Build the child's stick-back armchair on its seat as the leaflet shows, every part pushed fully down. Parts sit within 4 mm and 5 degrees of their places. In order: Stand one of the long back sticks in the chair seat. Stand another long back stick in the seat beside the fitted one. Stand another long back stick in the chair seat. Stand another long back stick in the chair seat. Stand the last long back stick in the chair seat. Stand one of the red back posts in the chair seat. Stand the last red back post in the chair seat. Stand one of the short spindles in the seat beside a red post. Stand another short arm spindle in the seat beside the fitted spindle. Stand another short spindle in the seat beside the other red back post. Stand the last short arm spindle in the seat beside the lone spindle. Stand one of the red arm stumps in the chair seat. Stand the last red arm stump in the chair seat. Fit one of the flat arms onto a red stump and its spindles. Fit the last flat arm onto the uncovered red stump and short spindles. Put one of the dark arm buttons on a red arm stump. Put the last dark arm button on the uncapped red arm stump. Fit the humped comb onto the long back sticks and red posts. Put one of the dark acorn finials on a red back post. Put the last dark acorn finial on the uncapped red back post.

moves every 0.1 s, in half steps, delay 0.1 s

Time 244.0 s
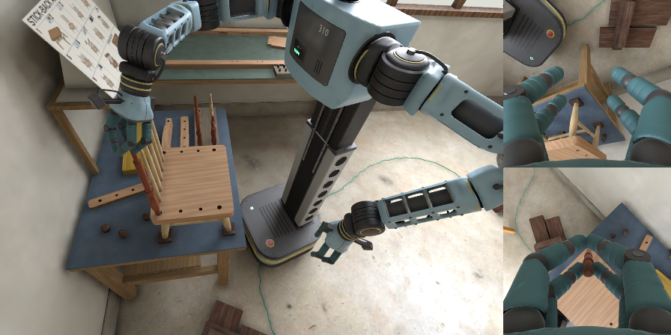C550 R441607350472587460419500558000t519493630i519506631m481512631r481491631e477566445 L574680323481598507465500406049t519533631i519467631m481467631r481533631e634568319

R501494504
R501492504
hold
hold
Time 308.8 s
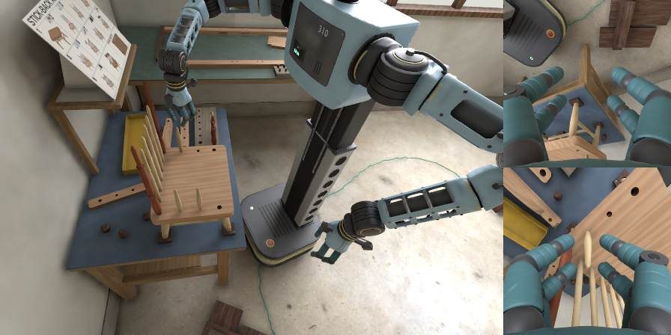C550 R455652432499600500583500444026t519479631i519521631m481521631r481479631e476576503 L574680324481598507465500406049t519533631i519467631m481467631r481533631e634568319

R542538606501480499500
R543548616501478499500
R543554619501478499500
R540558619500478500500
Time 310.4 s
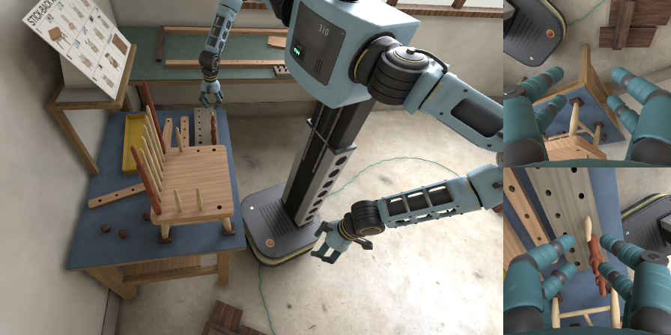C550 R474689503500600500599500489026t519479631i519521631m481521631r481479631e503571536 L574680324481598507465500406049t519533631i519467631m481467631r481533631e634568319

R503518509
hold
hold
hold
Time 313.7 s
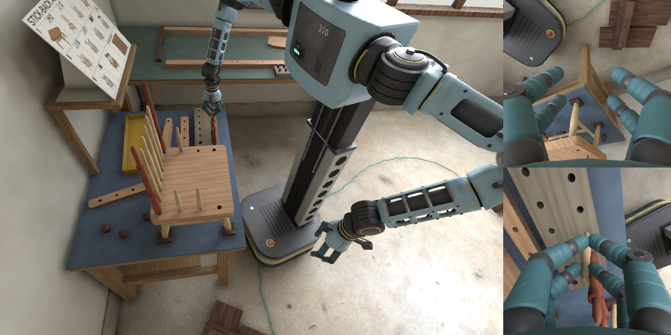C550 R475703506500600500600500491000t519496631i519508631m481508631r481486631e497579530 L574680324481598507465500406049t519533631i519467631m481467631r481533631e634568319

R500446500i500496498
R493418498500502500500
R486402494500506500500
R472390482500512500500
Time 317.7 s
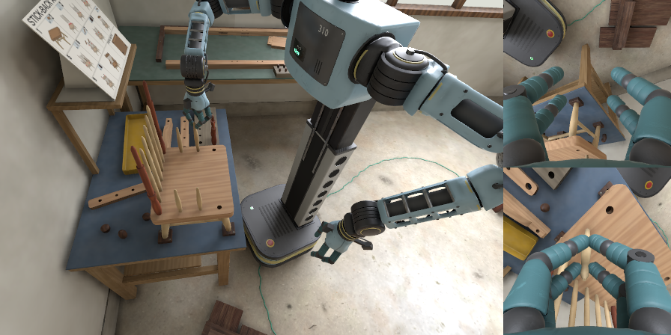C550 R469656431500600500582500442000t519495630i519508630m481508631r481486631e477578504 L574680324481598507465500406049t519533631i519467631m481467631r481533631e634568319

hold
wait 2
R503506503
R504516502
R504522502
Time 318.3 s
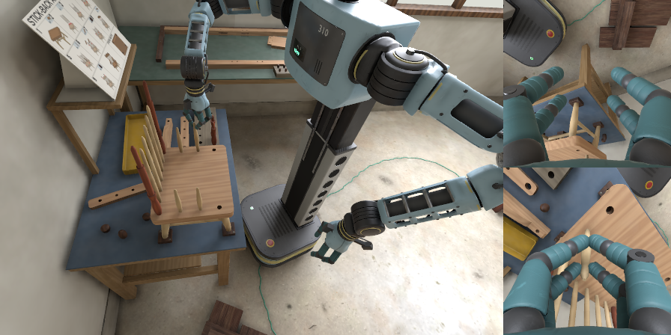C550 R469657431500600500582500442000t519495630i519508630m481508631r481486631e477578504 L574680324481598507465500406049t519533631i519467631m481467631r481533631e634568319

R506524500
R503516500
hold
R501502501
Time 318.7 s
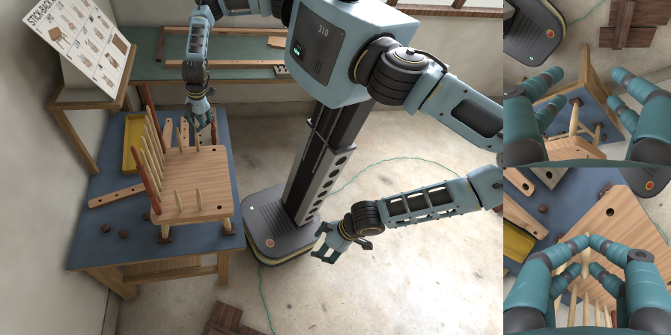C550 R470660431500600500582500442000t519495630i519508630m481508631r481486631e477580503 L574680324481598507465500406049t519533631i519467631m481467631r481533631e634568319

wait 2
Ri500497499
Rt500499500i500498499m500495498r500505498
Rt500492501i500505500m500502499r500500499
Rt500485501i500512501m500510500r500495500
Rt500484501i500514501m500512500r500493500
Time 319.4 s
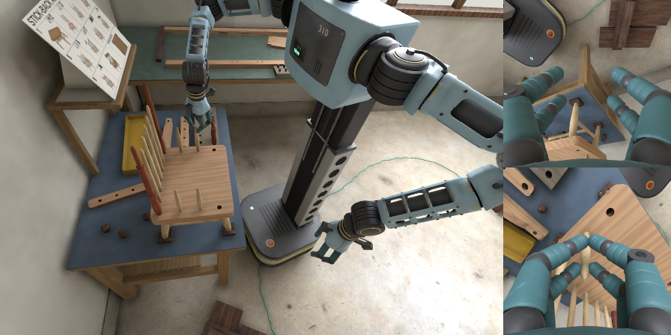C550 R470661430500600500582500442000t519493631i519509630m481509631r481486631e477580503 L574680324481598507465500406049t519533631i519467631m481467631r481533631e634568319

Rt500490500m500511500r500493500
Ri500505500m500506500r500496500
hold
hold
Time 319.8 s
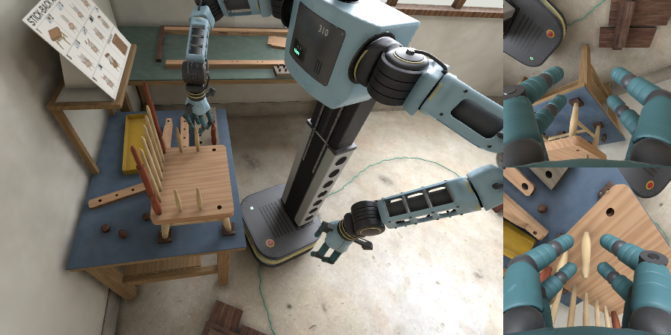C550 R470661431500600500582500442028t519478631i519522631m481521631r481479631e477580503 L574680324481598507465500406049t519533631i519467631m481467631r481533631e634568319

R501486501i500499500
R501462501t500501500
R504446510
R510446526500496500500
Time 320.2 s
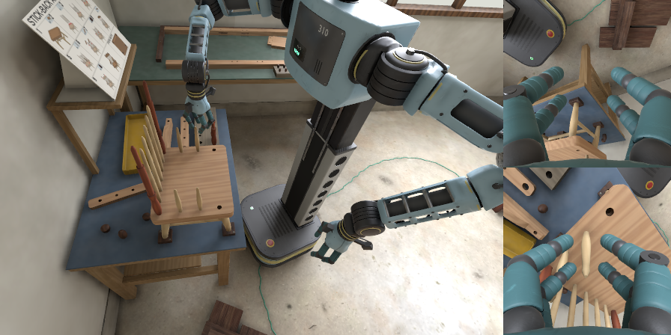C550 R470659431500600500582500442028t519478631i519522631m481521631r481479631e477579503 L574680324481598507465500406049t519533631i519467631m481467631r481533631e634568319

R521468549500494500500
R527494570501490499500
R529520593501488499500
R530538611501486499500
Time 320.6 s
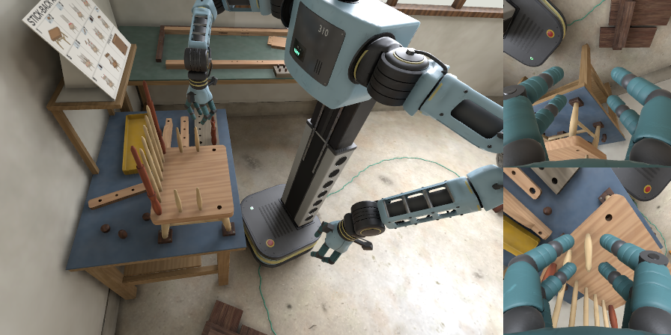C550 R472652436499600499583500445026t519479631i519521631m481521631r481479631e480576510 L574680324481598507465500406049t519533631i519467631m481467631r481533631e634568319

R527552623500486500500
R524558628500484500500
R518564628500484500500
R514566626501484499500
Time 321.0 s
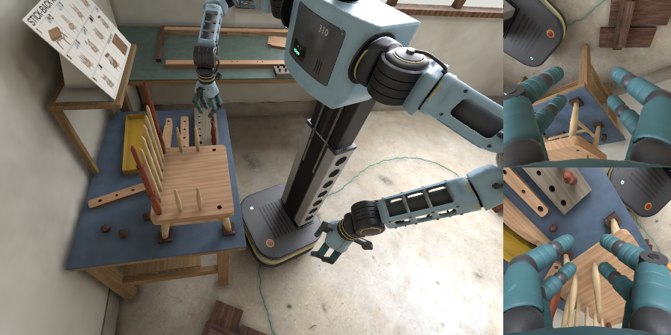C550 R476660455500600499587500452026t519479631i519521631m481521631r481479631e490574524 L574680324481598507465500406049t519533631i519467631m481467631r481533631e634568319

R510570625503484500500
R507574622501484501500
R504578619501486501500
R502582613500488500500
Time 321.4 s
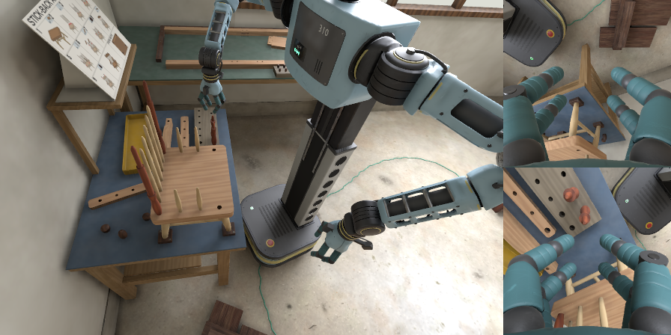C550 R478671475500600500592500460026t519479631i519521631m481521631r481479631e500571533 L574680324481598507465500406049t519533631i519467631m481467631r481533631e634568319

R500578593
R501572565
R500554535
R501532516
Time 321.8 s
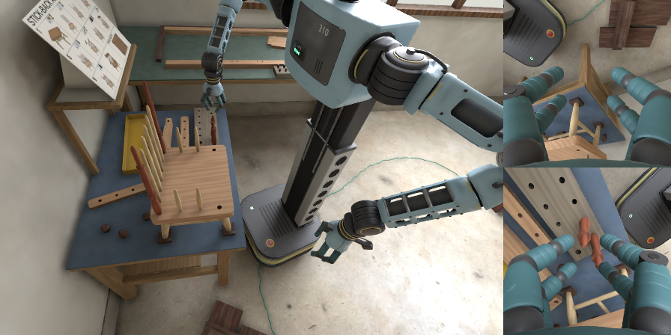C550 R478684491500600500594499465026t519479631i519521631m481521631r481479631e502572535 L574680324481598507465500406049t519533631i519467631m481467631r481533631e634568319

R500512506501500501500
hold
hold
hold
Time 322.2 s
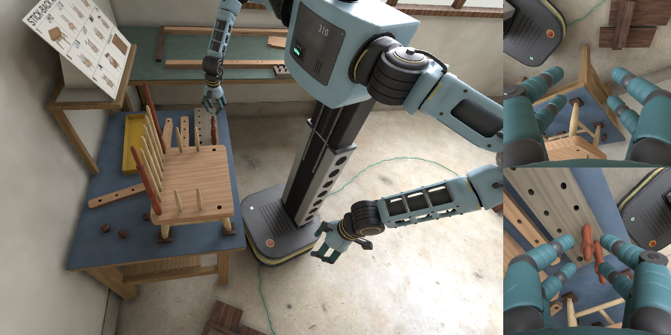C550 R478689493500600500594500465026t519479631i519521631m481521631r481479631e501573534 L574680324481598507465500406049t519533631i519467631m481467631r481533631e634568319

hold
hold
R500500497
hold
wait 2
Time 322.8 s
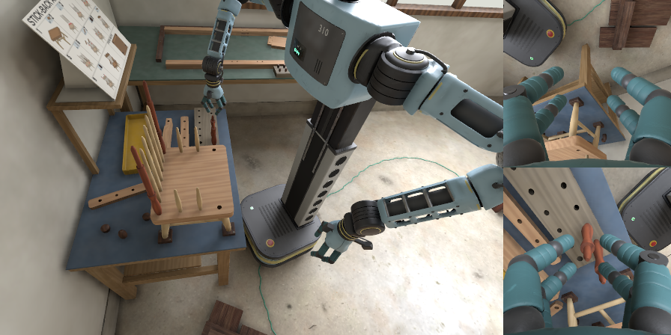C550 R477689493500600500594500465026t519479631i519521631m481521631r481479631e501573534 L574680324481598507465500406049t519533631i519467631m481467631r481533631e634568319

hold
R501518501
R501538501e478516482
R503550500
R500548500
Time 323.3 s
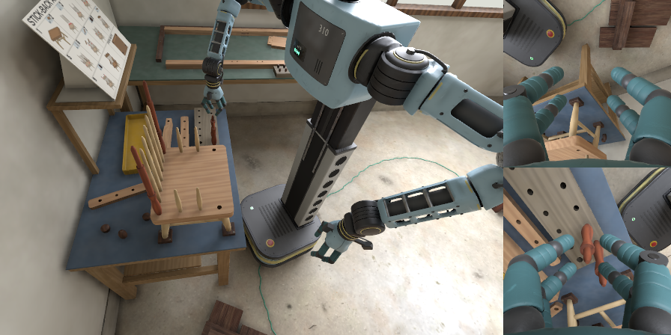C550 R478691493500600500594500465026t519479631i519521631m481521631r481479631e500575533 L574680324481598507465500406049t519533631i519467631m481467631r481533631e634568319

R501534501
hold
hold
Rt500505500i500495500m500495500r500505500
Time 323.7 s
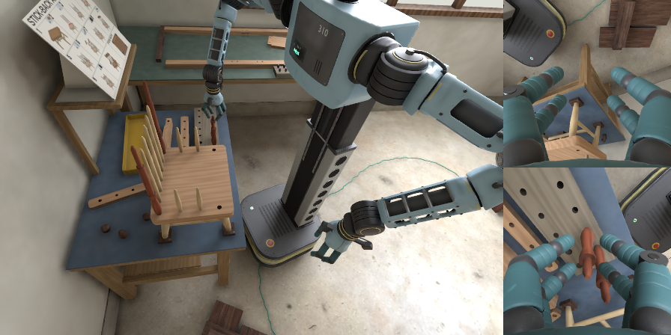C550 R477698493500600500594500465026t519479631i519521631m481521631r481479631e497578530 L574680324481598507465500406049t519533631i519467631m481467631r481533631e634568319

hold
Rt500505500i500495500m500495500r500505500
Rt500505500i500495500m500495500r500505500
Rt500505500i500495500m500495500r500505500
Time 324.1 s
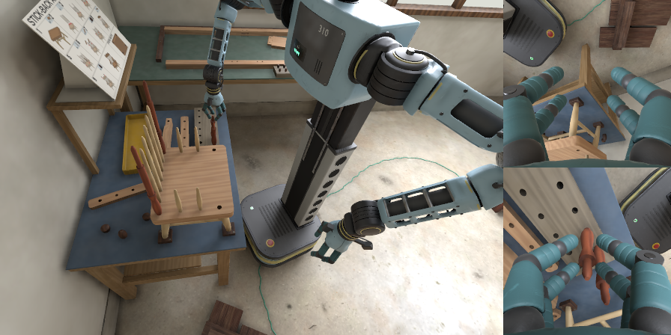C550 R478698493500600500594500465017t519484631i519517631m481517631r481483631e497578529 L574680324481598507465500406049t519533631i519467631m481467631r481533631e634568319

Rt500505500i500495500m500495500r500505500
Rt500505500i500495500m500495500r500505500
Rt500505500i500495500m500499500r500500499
Rt500505500i500495500r500500499
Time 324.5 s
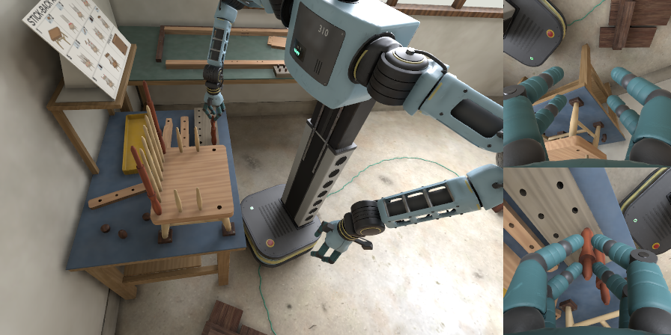C550 R478698493500600500594500465006t519490631i519511631m481513632r481487632e497578529 L574680324481598507465500406049t519533631i519467631m481467631r481533631e634568319

Rt500505500i500495500m500500499
Rt500502498i500496498m500493497r500506498
Rt500508495i500486492m500482492r500517493
Rt500503498i500494496m500491497r500509497
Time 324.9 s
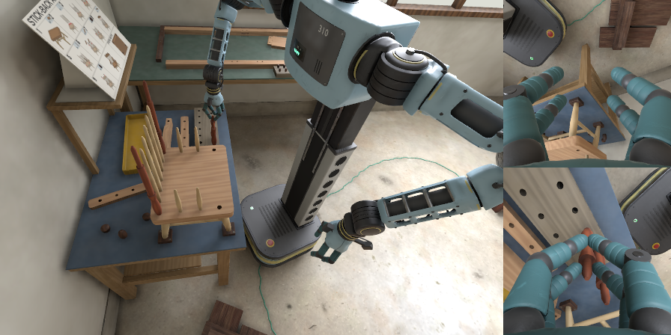C550 R478698493500600500594500465000t519494631i519508632m481513631r481487631e497578529 L574680324481598507465500406049t519533631i519467631m481467631r481533631e634568319

Rt500501499i500497498m500494498r500506498
Rt500501500
Ri500497499
Rr500506498
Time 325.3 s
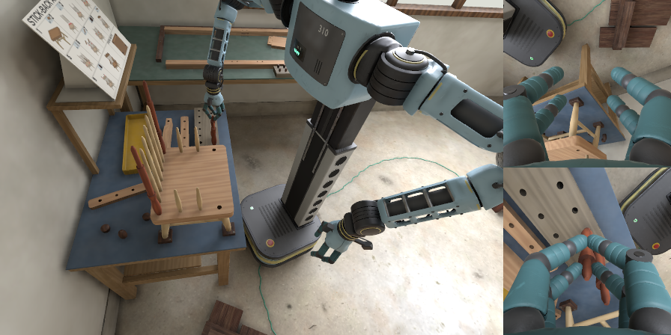C550 R478698493500600500594500465000t519494630i519507630m481512631r481487631e497578529 L574680324481598507465500406049t519533631i519467631m481467631r481533631e634568319

hold
R501486501
R501460501
R497432500
R490412498
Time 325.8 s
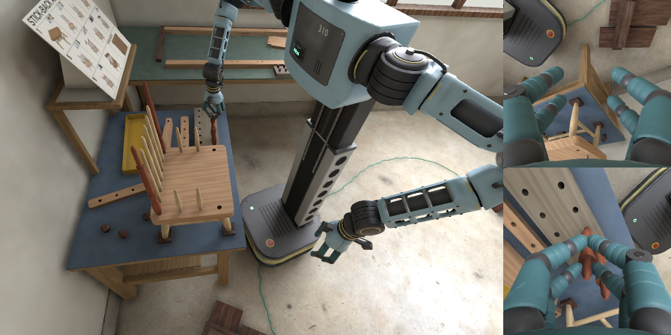C550 R478694493500600500594500465000t519494631i519507630m481512631r481487631e497577530 L574680324481598507465500406049t519533631i519467631m481467631r481533631e634568319

R478398494
R464384485
R457376472
R459372456
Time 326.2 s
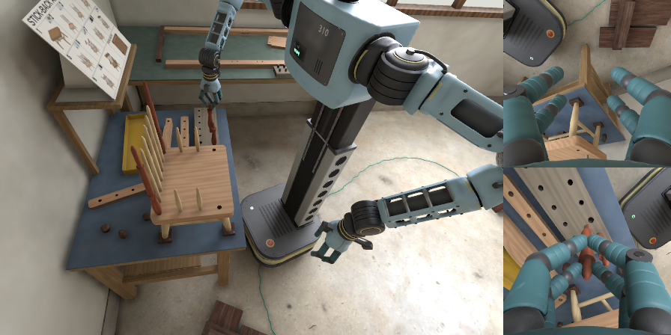C550 R474677492499600500594501465000t519494631i519507630m481512631r481487631e504570536 L574680324481598507465500406049t519533631i519467631m481467631r481533631e634568319

R470376438
R484382422
R499394405
R514410392
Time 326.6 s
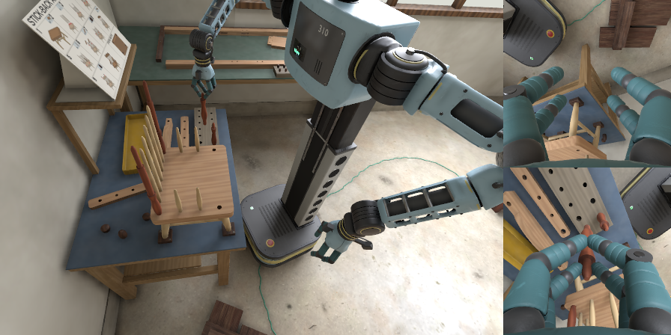C550 R469658482499600500594501465000t519494631i519507630m481512631r481487631e507566538 L574680324481598507465500406049t519533631i519467631m481467631r481533631e634568319

R524426379
R533440371
R540454367e413518430
R544464366e408516416
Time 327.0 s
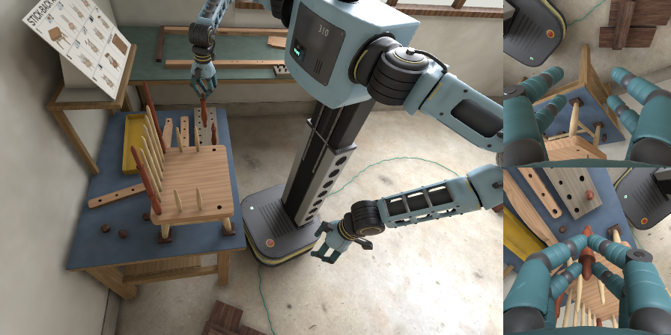C550 R473646462500600501594501465000t519494631i519507630m481512631r481487631e498568533 L574680324481598507465500406049t519533631i519467631m481467631r481533631e634568319

R544472366e409514405
R546480364e412518388
R546484364
R547490363497498500500
